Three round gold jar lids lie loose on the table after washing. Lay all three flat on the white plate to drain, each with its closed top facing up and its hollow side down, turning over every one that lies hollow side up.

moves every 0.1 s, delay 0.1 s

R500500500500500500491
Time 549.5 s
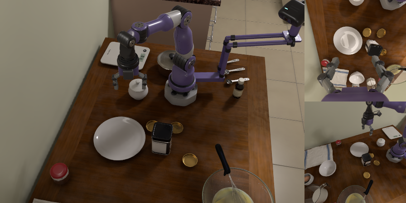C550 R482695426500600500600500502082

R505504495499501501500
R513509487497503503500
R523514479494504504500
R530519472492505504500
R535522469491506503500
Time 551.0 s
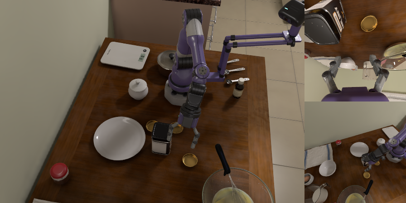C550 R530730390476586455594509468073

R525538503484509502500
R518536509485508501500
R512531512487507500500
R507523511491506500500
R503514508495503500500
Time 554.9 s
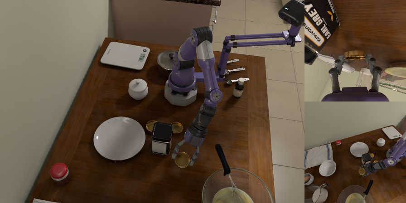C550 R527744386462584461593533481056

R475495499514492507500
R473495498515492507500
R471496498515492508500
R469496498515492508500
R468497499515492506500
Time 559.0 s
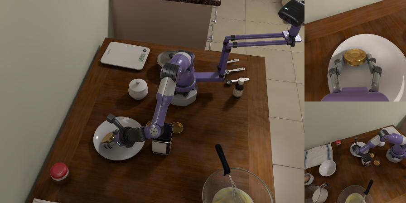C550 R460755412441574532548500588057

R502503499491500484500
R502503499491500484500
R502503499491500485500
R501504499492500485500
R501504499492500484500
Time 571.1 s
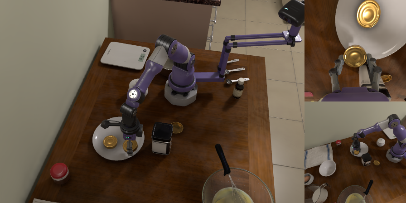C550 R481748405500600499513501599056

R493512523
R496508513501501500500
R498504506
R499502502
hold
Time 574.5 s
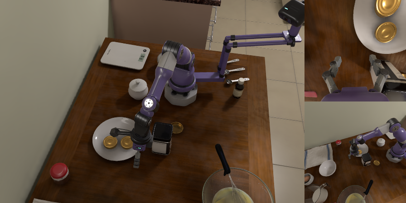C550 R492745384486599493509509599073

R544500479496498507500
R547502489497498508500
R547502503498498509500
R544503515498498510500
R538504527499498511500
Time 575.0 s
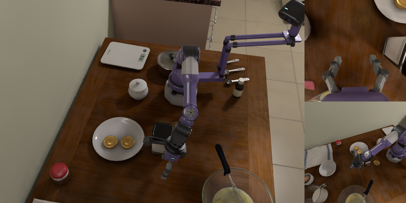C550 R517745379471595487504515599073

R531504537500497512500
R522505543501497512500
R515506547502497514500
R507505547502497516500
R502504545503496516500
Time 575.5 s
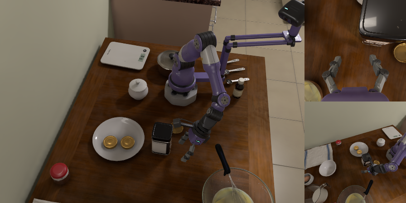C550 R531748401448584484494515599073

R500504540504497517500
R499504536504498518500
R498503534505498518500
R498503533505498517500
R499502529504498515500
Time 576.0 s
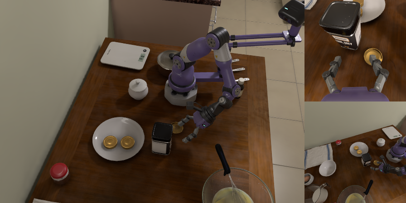C550 R531749421425564484484507598073

R499502525503499513500
R498501518502499509500
R498501512502500505500
R499500506501501502500
R499500502
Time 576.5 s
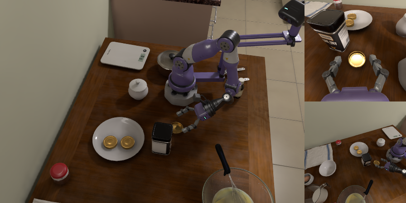C550 R530750431415550483481500598073

hold
hold
hold
R497509499
R493517498
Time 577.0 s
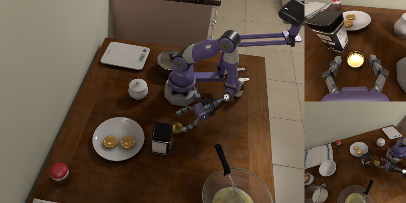C550 R530751431415550483481500598073

R493517499
R495514499
R497510499
R498506499
hold
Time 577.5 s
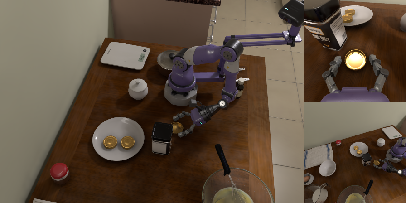C550 R527758430415550484481500598073

hold
R500500500500500500481
hold
hold
hold
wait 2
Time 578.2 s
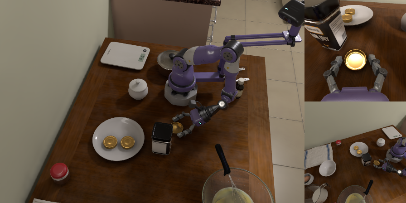C550 R527758430415550484481500598057

hold
hold
R505493495499501495500
R510486490498503491500
R511483486496505487500
R511483483496506484500
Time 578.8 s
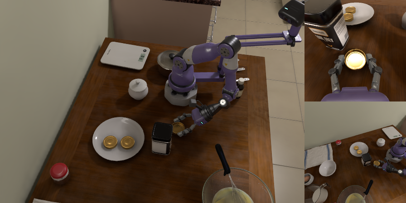C550 R530754427420558485485504599057

R510485480496507483500
R507488479495507483500
R505491478495506483500
R504494477495506483500
R502495476495506483500
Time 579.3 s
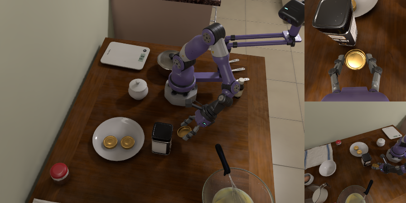C550 R534747416441580489501514599057

R500496475495506483500
R498496474495507483500
R496497474495507482500
R494497475495506482500
R492497475495506483500
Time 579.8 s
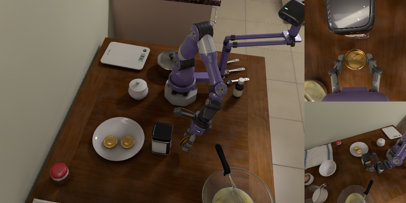C550 R533746402469594487519519596057

R490497475495506483500
R489497476495506482500
R487498477495506482500
R486499478495506483500
R485499480495506483500
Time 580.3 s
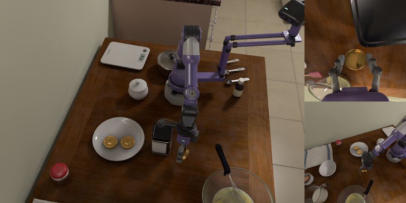C550 R527744388500598480536518591057

R485500481495506482500
R484502483495506482500
R484503484495506482500
R484504486495506482500
R483506488495506483500
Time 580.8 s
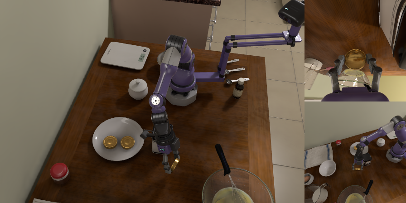C550 R518744379529591470552511585057

R482508490494506483500
R482510492494506483500
R485510494495505485500
R489509496497504489500
R494506499498502494500
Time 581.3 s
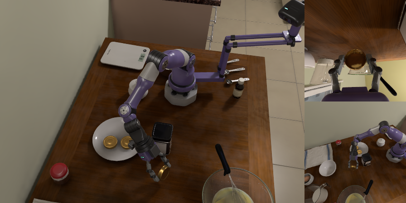C550 R509749374551575458562501578057

hold
hold
hold
R500506499
R500512499
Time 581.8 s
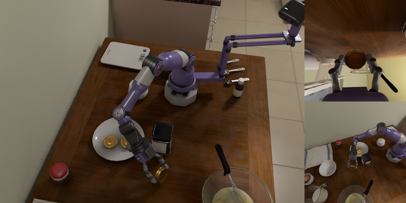C550 R508751374553573457563500578057

R500512499
R500507500
R498504501
R497502503
R496503503
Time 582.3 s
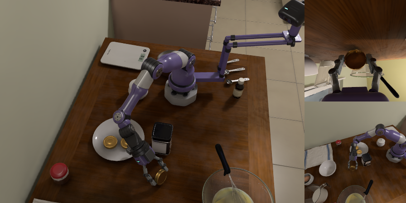C550 R508755374554572457563500578057

R496503503502500502500
R496503503505500506500
R497503503509500510500
R497503503511500512500
R497504503511500513500
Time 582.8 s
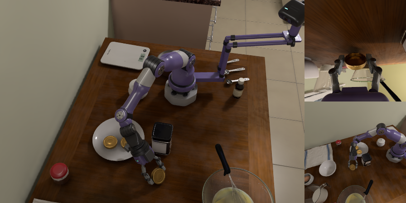C550 R505756376543583465563500578057

R498504503511500513500
R498504503511500513500
R498504502510500513500
R498505502510500513500
R498505502511500513500
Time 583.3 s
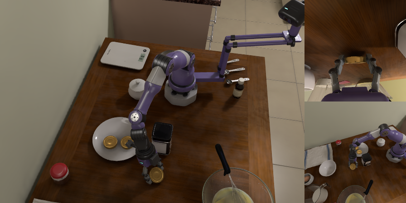C550 R504758377521596483563500578057

R498505502511500513500
R498504501510500513500
R496501502509501512500
R487492509506505507500
R476483518503511503500
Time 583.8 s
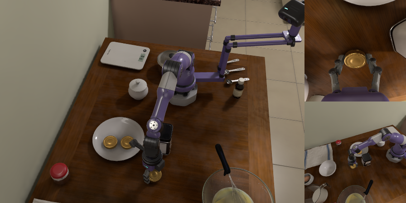C550 R501758379501600499565500576056

R468478525501515500500
R465478530500516500500
R466482535500516500500
R469486539500516500500
R472492543501517500500
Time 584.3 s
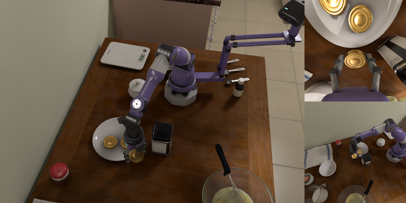C550 R483747397501600499585500553056

R475497546501517500500
R477501548500516500500
R480505548500515500500
R483509542501513501500
R487511534501511501500
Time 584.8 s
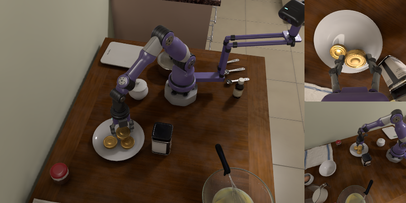C550 R471749421500600499596500527056

R492510523501508500500
R495507513501504500500
R498504506
hold
hold
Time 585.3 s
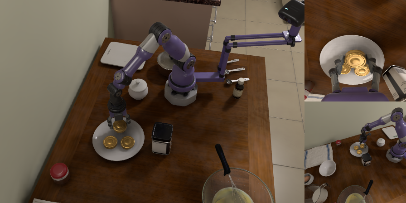C550 R469752428500600500598500520056

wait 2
R499507498
R499513497
R500513498
R501509499
R500505500
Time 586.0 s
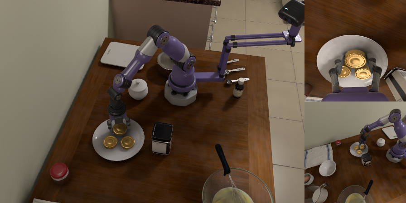C550 R468757427500600500598500520056

R500503500
hold
hold
hold
R500501500500500500510
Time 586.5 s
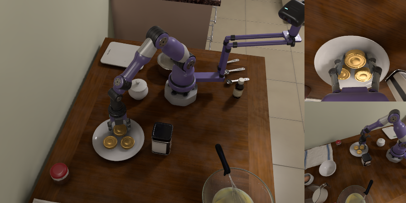C550 R468758427500600500598500520056

R500501500500500500509
hold
hold
hold
hold
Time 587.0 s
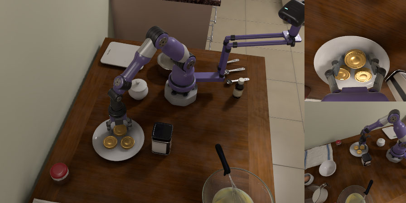C550 R468758427500600500598500520066

hold
hold
R500493500
R500485500
R500474500
R500466500
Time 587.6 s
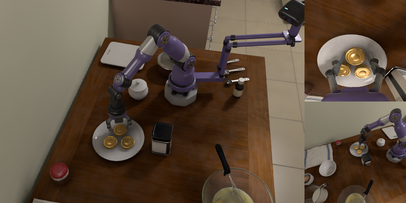C550 R468751427500600500598500520066

R500461500
R500461500
R500469500
R500480500
R500491500
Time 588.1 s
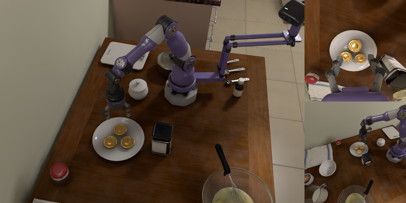C550 R468734427500600500598500520065

R500497500
hold
hold
hold
hold
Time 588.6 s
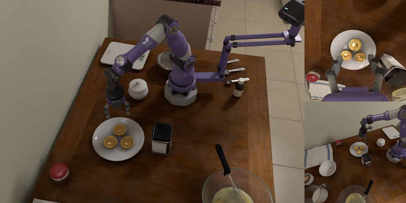C550 R468733427500600500598500520065

hold
hold
hold
hold
hold
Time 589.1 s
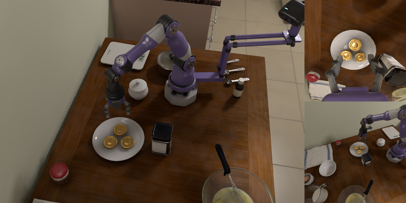C550 R468733427500600500598500520065

done
